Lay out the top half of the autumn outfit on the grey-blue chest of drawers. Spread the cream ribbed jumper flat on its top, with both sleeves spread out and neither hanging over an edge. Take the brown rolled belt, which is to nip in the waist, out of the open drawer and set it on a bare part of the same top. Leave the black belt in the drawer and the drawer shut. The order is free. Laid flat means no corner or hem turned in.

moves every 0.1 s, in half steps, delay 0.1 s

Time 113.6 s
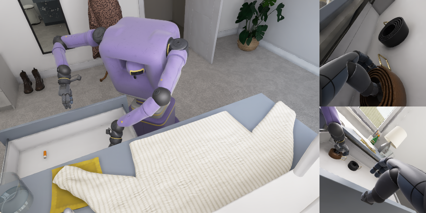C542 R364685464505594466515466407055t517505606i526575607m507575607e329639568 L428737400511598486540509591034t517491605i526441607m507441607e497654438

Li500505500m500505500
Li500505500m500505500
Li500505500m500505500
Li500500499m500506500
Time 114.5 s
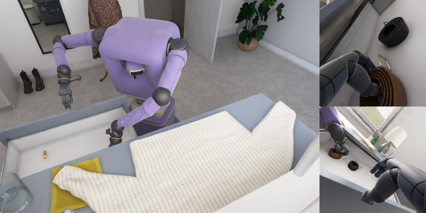C542 R364685465505594466515466407055t517505606i526575607m507575607e329639569 L428737400511598486540509591028t516493605i526449607m507449607e497654438

Lm500506499
Lm500507499
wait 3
Lt501495500i500500499m500505499
Lt501483499i500509496m500506498
Lt502472495i500516492m500510496
Lt503464491i500521488m500512494
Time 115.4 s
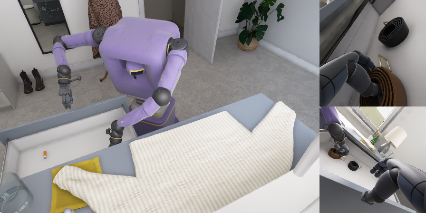C542 R364685465505594466515466407055t517505606i526575607m507575607e329639568 L428737400511598486540509591025t516491605i526450607m507450607e497654438

Lm500512494
Lt504465491i500523487m500514494
hold
hold
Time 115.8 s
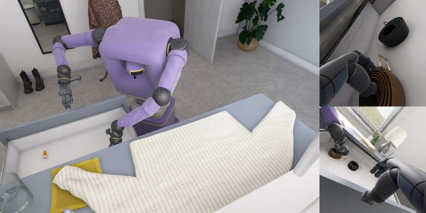C542 R364685464505594466515466407055t517505606i526575607m507575607e329639568 L428737400510598486540509591023t515489605i526450607m507450607e497654438

hold
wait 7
Rt500512500i500488500m500488500 L502486502t506465490i500522487e496488497
L502470502
Rt500511500i500488500m500488500 L499444508
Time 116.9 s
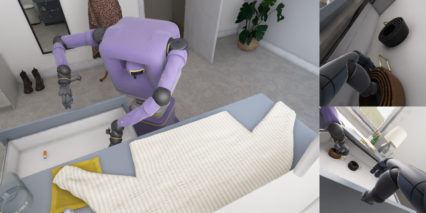C542 R364685464505594466515466407045t517510606i526570607m507570607e329639568 L428735400511598486540509591023t515490605i526450607m507451607e498651437

Rt500510500i500488500m500488500 L496426518
Rt500509500i500488500m500488500 L493412523e508446483
Rt500510500i500494500m500494500 L490406525e506442487
Rt500504500 L496398516e510440487
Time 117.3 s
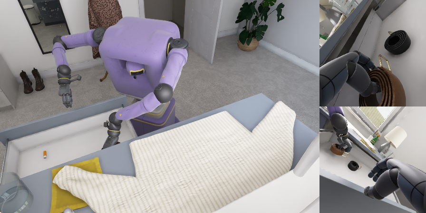C542 R364685464505594466515466407018t517522606i526555607m507555607e329639569 L426720404510598486540509591023t516489605i526450607m507450607e500641434

Rt501506498i500494498m500496499 L501394508e514440488
Rt500503500i500498500m500498500 L502394502e516440490
Rt501509498i500493498m500496499 L502394500e513442494
Rt500501500i500501500m500501500 L502394500e512442498
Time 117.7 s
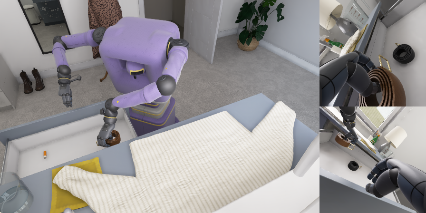C542 R364685464505594466515466407009t517528605i526552606m507552606e329639569 L426698405510598486540509591023t516489605i526450607m507450607e504627431

Rt500506498i500495498m500498499 L502398500500502500500e512446500
Rt499497501i500502501m500502501 L505416495500508500500e514456500
L506438487500512500500
L506464489500510500500
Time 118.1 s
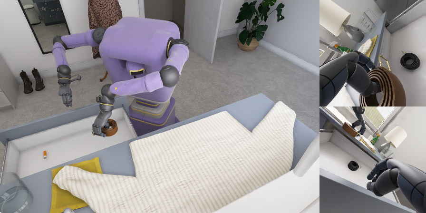C542 R364685465505594466515466407004t517531605i526551606m507551606e329639569 L426679404510598485543509590023t516489605i526450607m507450607e508617431

Re502516498
Re504524501
Re504524501
Re504522501
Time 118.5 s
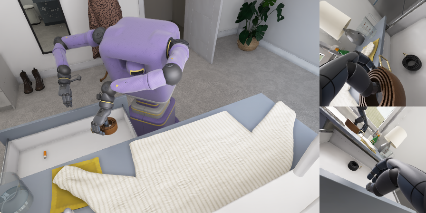C542 R364685464505594467515466407008t517528605i526552607m507552607e330642569 L426676403510598485546509588023t516489605i526450607m507450607e509617431

Re506524501
Re506526501
Re508530499
R502498500500500498500e508532499
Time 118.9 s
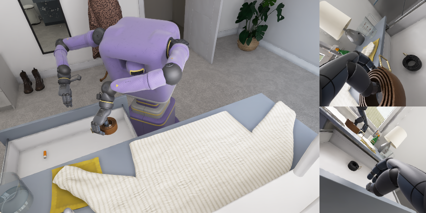C542 R364685465504594466515466407008t517528605i526552607m507552607e331647570 L427676403510598485546509588023t516489605i526450607m507450607e509617431

Re510532499
Re512536500
Re514540500
R504498503e516544498
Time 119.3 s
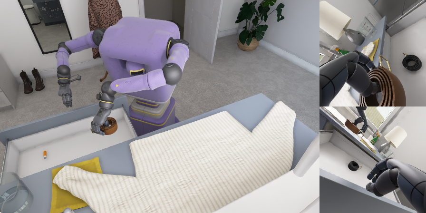C542 R364685464505594466515466407008t517528605i526552607m507552607e333654571 L426676403510598485546509588023t516489605i526450607m507450607e509617431

Re518546499
L505496493500508500500
R503498506498500500500 L509494477500522500500
R503500510494500497500 L515494464500530500500
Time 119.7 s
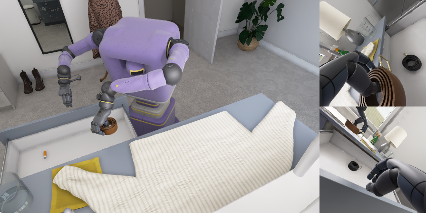C542 R364685465505594466515466407008t517528605i526552607m507552607e335659572 L427676402509598484550509586023t516489605i526450607m507450607e511617431

R504500515493502495500e496482518 L515494462500534500500
R503500521491502495500 L513494463500536500500
R503502525489502492500 L511494463500536500500
R504504529487502490500 L513494461500534502500
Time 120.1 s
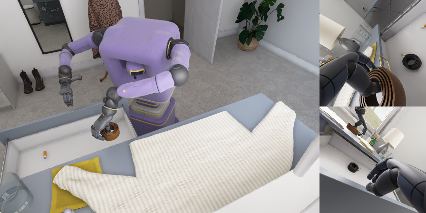C542 R364686468509592461512460409008t517528605i526552607m507552607e335654578 L429676393505598483570508570023t516489605i526450607m507450607e518619430

R505504533486500488500 L513494461500534502500e516504500
R507506535486500488500 L514494460500534500500
R507512535486502488500 L514492460498534500500
R508522531486502488500 L513494461498534500500
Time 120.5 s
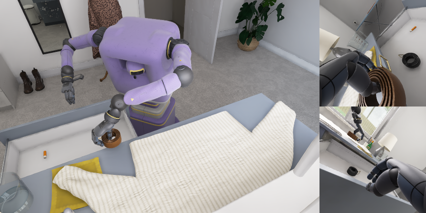C542 R365687474516586452508450414008t517528605i526552607m507552607e337651587 L431676385500599483586509551023t516489605i526450607m507450607e521620430

R511534524484502488500 L514492460498534500500
R514544518483502490500 L514494460498534500500
R518550515484500488500 L513494461496536497500
R518548513486500488500 L511500465496532497500
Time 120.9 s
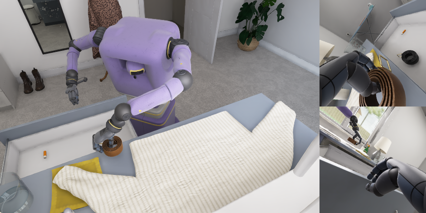C542 R368695478523578441502439420008t517528605i526552607m507552607e344660593 L434675376496598483596509527023t516489605i526450607m507450607e519627429

R515544510487502490500 L508514475498526500500
R513538510489502492500 L508526485500516500500
R511530508491500493500 L505530495498508500500t507465491m500514493
R509522507493500495500 L502528500
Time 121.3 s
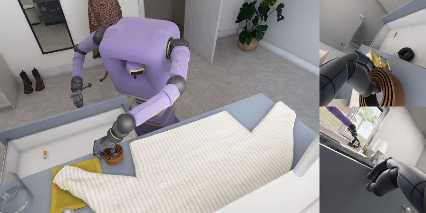C542 R370705479528570434496432426008t517528605i526552607m507552607e349667594 L435680371493598484599509511023t516489605i526450607m507450607e513633430

R505514505494500497500 L502522502
R506508503498500498500 L504514503
hold
hold
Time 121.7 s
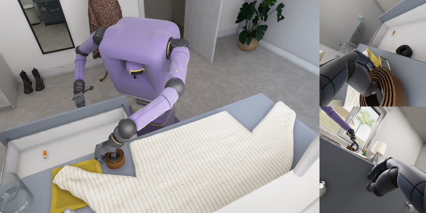C542 R372708480530567432494430428008t517528605i526552607m507552607e350668594 L435685371493598483599509511023t517490606i526450607m507450607e513636430

hold
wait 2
L501494504
hold
hold
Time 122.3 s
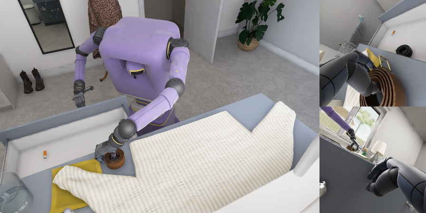C542 R372708480530567432494430428008t517528605i526552607m507552607e350668594 L435684371493598483599509511023t517490606i526450607m507450607e513636430

L503496505
hold
hold
L502500502
L502506502
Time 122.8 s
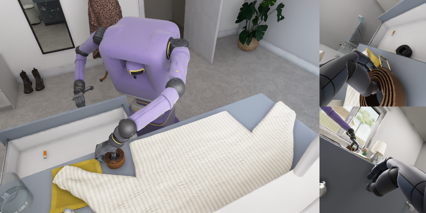C542 R372708480530567432495430428008t517528605i526552607m507552607e350668594 L435684371493598483599509511023t517490606i526450607m507450607e513636430

L501508504
L501508504
L504506503
L504506503t505465490
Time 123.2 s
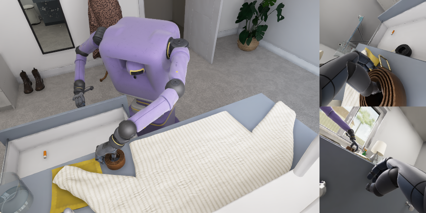C542 R371708480530567432495430428008t517528605i526552607m507552607e350668594 L435687371493598483599509511023t517490606i526450607m507450607e513637431

L502510502
L502496502
hold
hold
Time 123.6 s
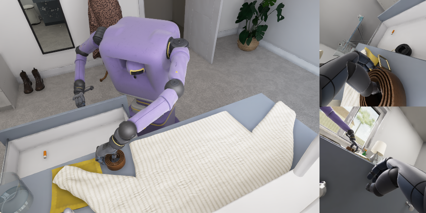C542 R371708480530567432495430428008t517528605i526552607m507552607e350668594 L435687371493598484599509511023t516490606i526450607m507450607e512637431

hold
hold
hold
Lt503475495i500516492m500510495
L501498504t501492500i500505498m500503499
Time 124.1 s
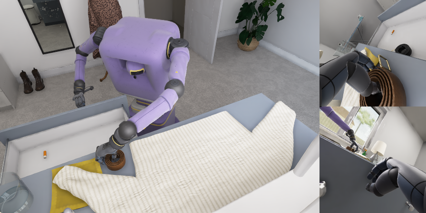C542 R372708480530567432495430428008t517528605i526552607m507552607e350668594 L435687371493598483599509511024t516490606i526450607m507450607e512637431

Lt500501500i500499500m500499500
Lt500503500i500496500m500496500
Lt501504499i500493499m500493499
L504498503500500500500t501507499i500481499m500487499
Lt501504499i500485499m500486499
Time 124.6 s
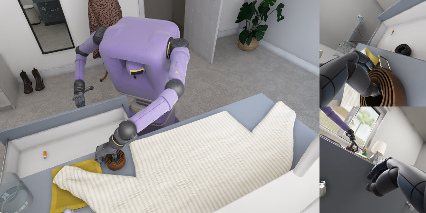C542 R371708480530567432494430428008t517528605i526552607m507552607e350668594 L435687371493598484599509511037t517495605i526442607m507442607e512637431

Lt500501500i500490500
L502496502t500497501i500497500m500497500
Lt500496501
Lt500496501
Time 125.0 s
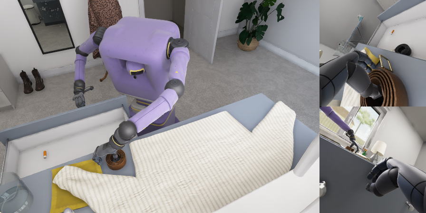C542 R372708480530567432495430428008t517528605i526552607m507552607e350668594 L435687371493598484599509511047t517495605i526433607m507433607e512637431

Lt500496500
L502498502t500496500
hold
L501496504
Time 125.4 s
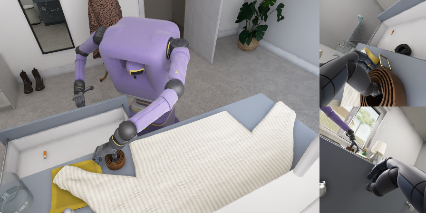C542 R371708480530567432495430428008t517528605i526552607m507552607e350668594 L435687371493598484599509511043t517492606i526433607m507433607e512637431

L501486504
L504472503
L504462503
L502458502t500501500
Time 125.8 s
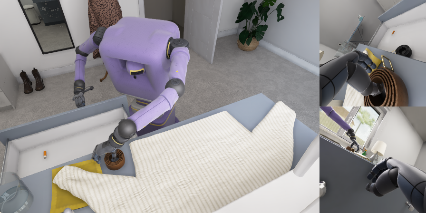C542 R371708480530567432495430428008t517528605i526552607m507552607e350668594 L435683371493598483599509511042t517491606i526433607m507433607e513635430

L502444502
L507432505500498502500t500499500
L531438512499490504500t500496500
L554456518501482508500e585472496
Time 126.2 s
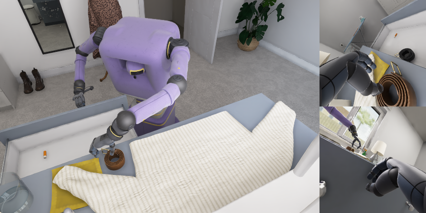C542 R371708480530567432494430428008t517528605i526552607m507552607e350668594 L437671372492598483599510514041t517490606i526433607m507433607e519629429

L575478525501474510500
L587492528500470512500t500498500
L591498531500468514500
L588498533502468516500
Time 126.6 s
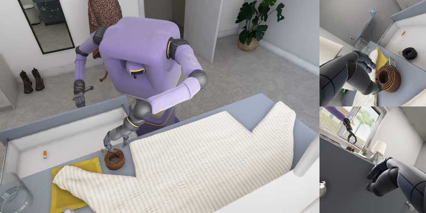C542 R372708480530567432495430428008t517528605i526552607m507552607e350668594 L455668376488597480592518534038t517487606i526433607m507433607e544625432

L586498534502468514500
L586496532500468514500
L587496530500468514500
L587498528502468514500
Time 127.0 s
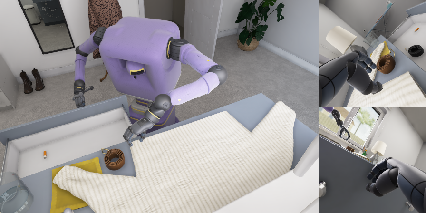C542 R372708480530567432495430428008t517528605i526552607m507552607e350668594 L473668382483596475579528555038t517487606i526433607m507433607e565626442

L587498528502468512500
L587498528500468512500
L587498526500466514500
R502498500 L590498523500466514500
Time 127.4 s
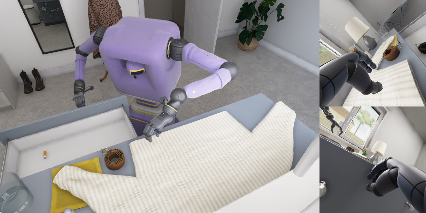C542 R372708480530567432495430428008t517528605i526552607m507552607e350668594 L492668388480594471559535572038t517487606i526433607m507433607e581629455

R509502491 L591498517500468512500
R515506482 L591500511500468512500
R517508478 L592502509500468512500
R517506478 L592502509500466514500
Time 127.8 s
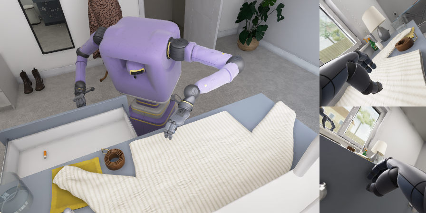C542 R374709476530567432495430428008t517528605i526552607m507552607e351672591 L512668390479592465537540584038t517487606i526433607m507433607e591628469

R513502480 L592500509500466514500
R513500480 L593500511500468512500
R514500472 L595502513500468512500e525500564
R517500464 L597502516498466514500e521504566
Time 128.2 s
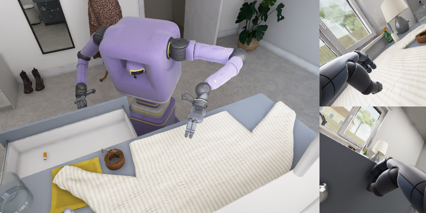C542 R377710472530567432494430428007t517528605i526551606m507551606e353677587 L532668392480589460511543590038t517487606i526433607m507433607e597627483

R523498451i500503501 L597500517498466514500e519502567
R528498441 L598500518500468512500e514502562
R532498432 L600502518500468512500
R535498424i500504502 L598502520500466514500
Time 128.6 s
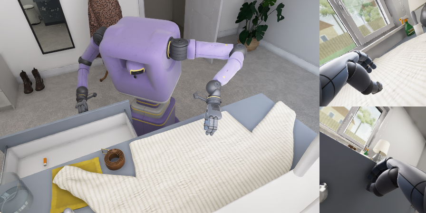C542 R382710460530567432494430428006t517528606i526550606m507550606e356684577 L554669396482587454484543589038t517487606i526433607m507433607e601628498

R537498422i500505502 L593498527500466514500
R537498422 L588496533498468512500
R537498422i500505501 L586494538498468512500
R537498422 L583494540500466514500
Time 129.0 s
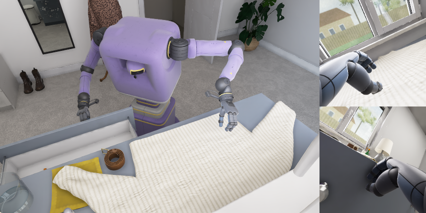C542 R389710443530567432494430428008t517528606i526551606m507551606e362692562 L573669402485585449459541581038t517487606i526433607m507433607e601628512

R535498424 L581494540500466514500
R535498424 L581494540498468512500
R535498422 L581494542498468512500
R537498422 L579494541500466514500
